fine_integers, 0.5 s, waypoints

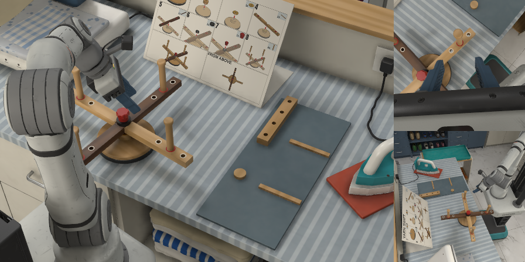R 341 109 263, 39 -30 -87, -62 -78 0, 50. Camera -427 -718 1261, 55 45 -70, 62 -78 -2
34127,10895,26268,27271,-9561,7175,4995

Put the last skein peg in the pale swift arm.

done
